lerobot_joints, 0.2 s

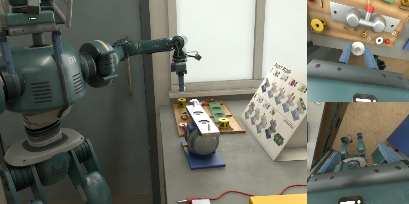R joints 155 36 -111 103 -37 100 -119, 320 -148 426, 0 0 -100, 0 -100 0, 110. L joints 92 131 -83 111 -89 98 24, 133 598 164, 0 1 -100, 69 -72 0, 35. Torso joints 409. Base. Camera 1057 -465 558, -69 65 -31, 70 71 -6
{"right_j1.pos": 154.8, "right_j2.pos": 36.5, "right_j3.pos": -111.4, "right_j4.pos": 102.8, "right_j5.pos": -37.0, "right_j6.pos": 100.1, "right_j7.pos": -118.9, "right_grip.pos": 100, "left_j1.pos": 91.9, "left_j2.pos": 131.1, "left_j3.pos": -83.4, "left_j4.pos": 110.8, "left_j5.pos": -88.6, "left_j6.pos": 97.7, "left_j7.pos": 23.6, "left_grip.pos": 32, "t1.pos": 408.6, "forward.pos": 0.0, "left.pos": 0.0, "turn_left.pos": 0.0}

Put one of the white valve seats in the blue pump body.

{"right_j1.pos": 154.7, "right_j2.pos": 36.6, "right_j3.pos": -111.5, "right_j4.pos": 103.1, "right_j5.pos": -37.1, "right_j6.pos": 99.9, "right_j7.pos": -118.9, "right_grip.pos": 100, "left_j1.pos": 90.5, "left_j2.pos": 124.7, "left_j3.pos": -81.1, "left_j4.pos": 115.6, "left_j5.pos": -86.2, "left_j6.pos": 98.1, "left_j7.pos": 36.2, "left_grip.pos": 23, "t1.pos": 409.2, "forward.pos": 0.0, "left.pos": 0.0, "turn_left.pos": 0.0}
